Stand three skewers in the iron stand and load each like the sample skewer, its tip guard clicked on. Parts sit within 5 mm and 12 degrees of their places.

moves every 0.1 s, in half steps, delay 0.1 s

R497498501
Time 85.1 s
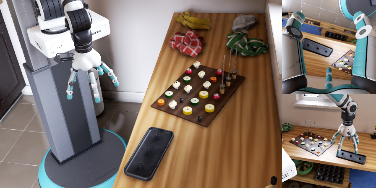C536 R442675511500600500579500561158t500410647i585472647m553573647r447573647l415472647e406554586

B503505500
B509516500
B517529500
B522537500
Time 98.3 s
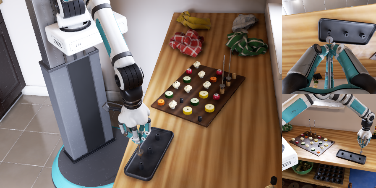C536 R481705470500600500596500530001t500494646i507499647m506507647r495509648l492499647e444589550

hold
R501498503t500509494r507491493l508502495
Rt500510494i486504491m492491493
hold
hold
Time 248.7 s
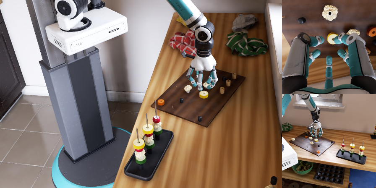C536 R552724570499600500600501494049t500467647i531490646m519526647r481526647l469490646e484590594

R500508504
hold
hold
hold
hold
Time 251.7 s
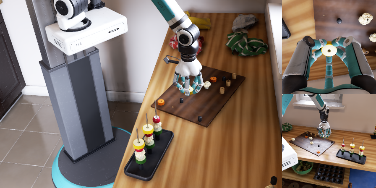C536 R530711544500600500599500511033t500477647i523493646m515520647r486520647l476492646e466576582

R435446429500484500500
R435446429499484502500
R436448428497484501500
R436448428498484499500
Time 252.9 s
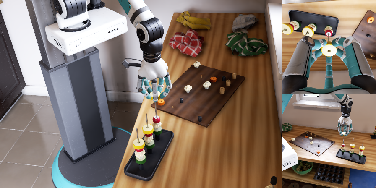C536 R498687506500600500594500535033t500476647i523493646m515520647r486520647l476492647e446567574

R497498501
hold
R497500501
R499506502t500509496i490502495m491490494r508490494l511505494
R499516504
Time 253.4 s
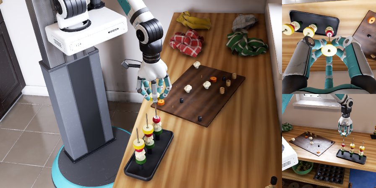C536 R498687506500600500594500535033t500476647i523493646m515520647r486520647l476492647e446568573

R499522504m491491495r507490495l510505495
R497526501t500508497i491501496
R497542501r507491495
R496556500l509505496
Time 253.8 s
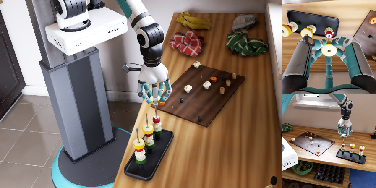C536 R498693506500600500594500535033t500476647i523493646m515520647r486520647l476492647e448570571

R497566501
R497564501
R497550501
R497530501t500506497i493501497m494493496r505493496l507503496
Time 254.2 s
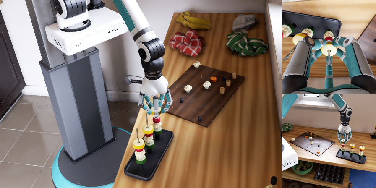C536 R498707506500600500594500535033t500476647i523493646m515520647r486520647l476492647e452576566

R497512501t500502499i498500499m498498499r502498499l502501499
R497504501t500499500i501500500m500501500r500501500l499500500
hold
Rt500499500i501500500m500501500r500501500l499500500
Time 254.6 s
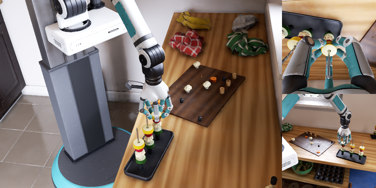C536 R498709506500600500594500535036t500475647i524493647m516522648r485522647l474492647e452577566

Rt500499500i501499500m500501500r499501500l499500500
Rt500497500i503499500m502502500r498502500l497499500
Rt500493499i506498500m504505499r496505499l494498500
Rm503504499r497504499
Ri503499500m502502499r498502500l497499500
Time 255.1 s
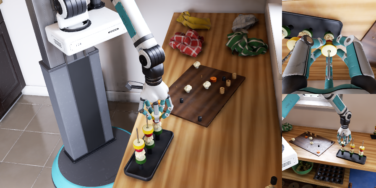C536 R498710506500600500594500535044t500470647i528491647m518525647r483525647l471491647e452577566

Rt500499500i501499500l500500499
R497492501l501500500
R497482501
R497464501
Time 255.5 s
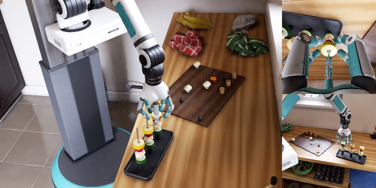C536 R498709507500600500594500535048t500468647i530490647m519526647r481526647l469490647e452576566

R496438499m499500500
R498414499t500501500r501499500l501500500
R497398501500502500500
R502396507500504500500
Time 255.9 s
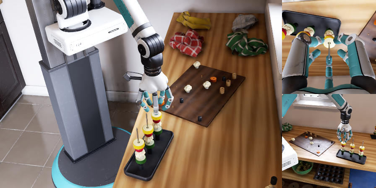C536 R498694506500600500594500534047t500469647i530490647m518526647r482526647l470490647e447569572

R507412520
R517440539500504500500
R530476561
R538506577503504499500
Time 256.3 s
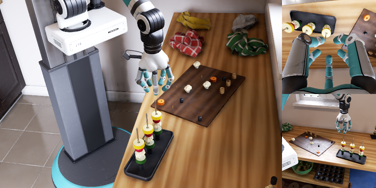C536 R501678512500600499595500531046t500469647i530490647m518526647r482525647l470490647e444563581

R542532585503504499500
R542548585500506500500
R542554585
R542554585501504498500
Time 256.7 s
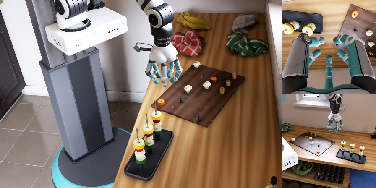C536 R510686531500600499596500528046t500469647i530490647m518526647r482525647l470490647e450563586

R542554585501506498500
R541556587
R542554585501504498500
R540554584501506498500
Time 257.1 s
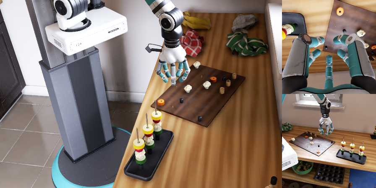C536 R520698549500600499597500525046t500469647i530490647m518526647r482525647l470490647e458566590

R540554584
R542554585501504498500
R542554585501504498500
R538556579
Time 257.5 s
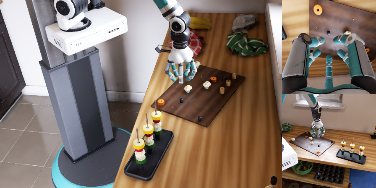C536 R529711568500600499598500521046t500469647i530490647m518526647r482525647l470490647e468572595

R532560566501502498500
R522556547
R510542523
R502524507
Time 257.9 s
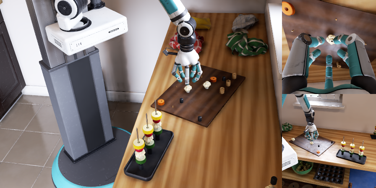C536 R536723581500600499598500520046t500469647i530490647m518526647r482525647l470490647e477579598

R497510503
R497500501
hold
hold
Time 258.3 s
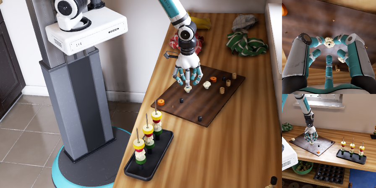C536 R536726581501600500598499520046t500469647i530490647m518526647r482525647l470490647e478580598

R497506501
R497514501501500503500
R498526499
R500534500t500502500i498501500m499498500r501498500l502501500
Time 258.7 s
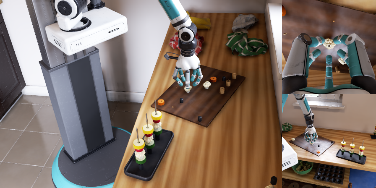C536 R536729581500600500598500520046t500469647i530490647m518526647r482525647l470490647e480583597

R497530501t500505500i495502500m497496500r503495500l505502500
R497518501t500505500
R496508500t500505500i495502500m497496500r504495500l505502500
Rt500505500i495502500m497496500r504495500l505502500
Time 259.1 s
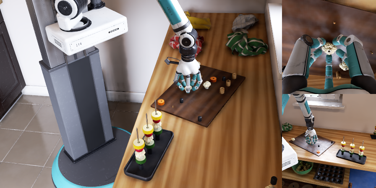C536 R536734581499600500598501520036t500474647i525492647m516522647r485521647l475492647e482586597

Rt500505500i495501500m497496500r504495500l505502500
Rt500500499i499500500m500499500r501499499l505502500
Rt500502499i498501499m499498499r502497498l502500499
Rt500506498i493502497m496494497r505493496l506502497
R498496499t500509497i488504495m493490495r507489495l509503495
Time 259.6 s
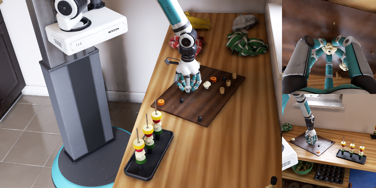C536 R536734581499600500598500520033t500475647i524492647m515521647r486519647l478493647e482586597

R498486499t500511496i485505493m491488494r509487493l512504494
R498474499t500510495m492489494l512504494
R495452490
R492436476
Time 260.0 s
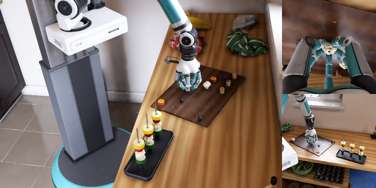C536 R536729580500600500598500520029t500478647i522493647m513519647r487518647l479493647e479582597

R486434447
R481442422
R481450407
R480456402
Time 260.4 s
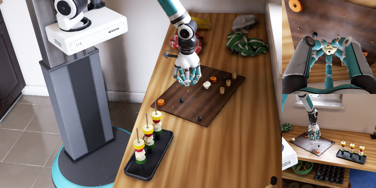C536 R533717568500600500598500520029t500478647i522493647m513519647r487518647l479493646e472576591

R476458402
R476458402
R473458404
R469458404i486503493m494489494r509489493l511505494
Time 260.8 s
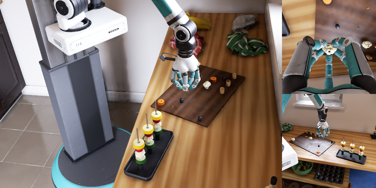C536 R529709546500600501598500520029t500478647i522493647m513519647r487518647l479493646e466575583

R466458405
R461458407
R458458410
R455458412
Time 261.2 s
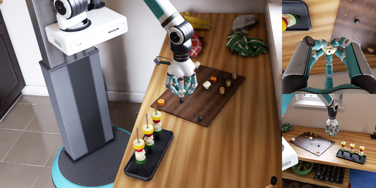C536 R522700526500600501598500520029t500478646i522493647m514519647r487518647l479493646e460574576

R451458412
R446458414
R442458417
R442458419
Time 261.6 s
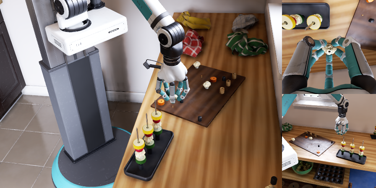C536 R512691507500600501598500520029t500478646i522493647m514519647r487518647l479493646e453574570

R438458422498500499500
R434458422
R430458425
R430462427
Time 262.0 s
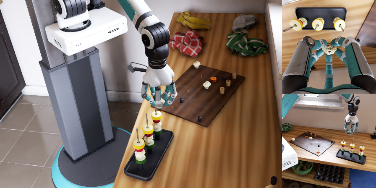C536 R499682489500600500598500520029t500478646i522493647m514519647r487518647l479493646e446574565

R432468428
R435478431t500508496i487505493r508488494
R447502445
R461526461
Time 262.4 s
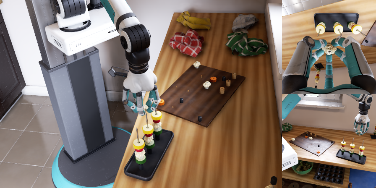C536 R484678473500600500598500520029t500478646i522493647m514519647r487518647l479493646e441578558

R480532479
R491526494
R497514501
hold
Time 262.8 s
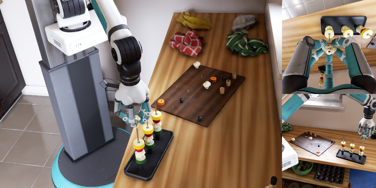C536 R481683470500600500598500520029t500478646i522493647m514519647r487518647l479493646e441581555

hold
hold
R501506503
R501518503t500507497i488504494m494491495r507490494l510504495
R499528502l509504495
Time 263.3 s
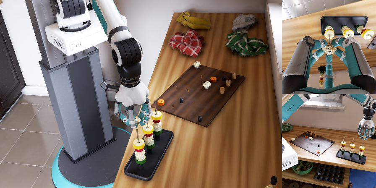C536 R481685470500600500598500520029t500478646i522493647m514519647r487518647l479493646e442582555

R497536501
R497554501i489504495r506491495l509503496
R499566502m495492495
R499556502l508503496
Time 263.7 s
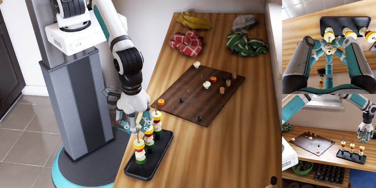C536 R481695470500600500598500520029t500477647i523493647m513519647r487518647l479493646e443586551

R499536502t500505498i492503496m496494497r505493496l506503497
R497516503t500502499i497501499m499498499r502498499l502501499
R497504501t500499500i501500500m500500501r500501500l499500500
hold
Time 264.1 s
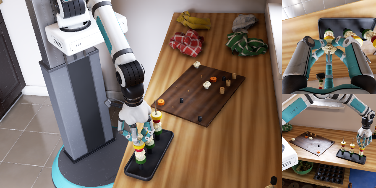C536 R481702470500600500598500520031t500477647i523493647m514520647r487518648l479493647e444588550

Rt500499500i501500500m501500500r499500500l499500500
Rm501500499r499500500
Rt500497500i503499500m502502499r498502500l497499500
Rt500493499i506498499m504506499r495506499l494498500
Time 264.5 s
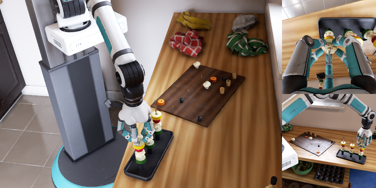C536 R481702470500600500598500520034t500475647i525492647m515521647r486520648l477492647e444589550

Rt500493499r496506499l493498500
R499496502t500496500i503499500m502503500
R499486502r499502500
R497468501t500501500l499500500
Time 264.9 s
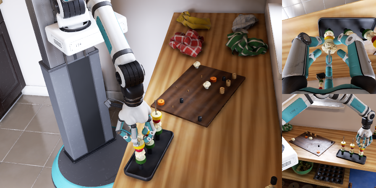C536 R482702470500600500598500520047t500468647i530491647m518526646r482525647l471490647e444588550

R497442501
R499422504
R503408510
R510408519500498500500
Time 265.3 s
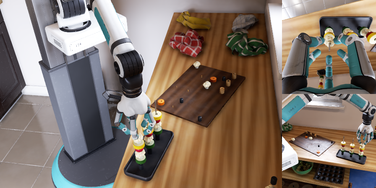C536 R482689470500600500598500520046t500469646i530491647m518525647r482525647l471490647e442581555

R525428540
R539456560
R551486578502498501500
R556508587
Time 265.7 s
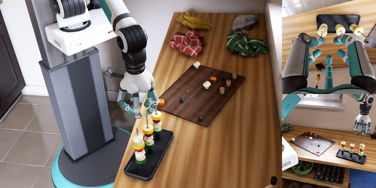C536 R488676480500600499598500521046t500469646i530491647m518525647r482525647l471490647e443573564

R557522589500498500500
R556528588500496500500
R556532587
R556532587501498498500
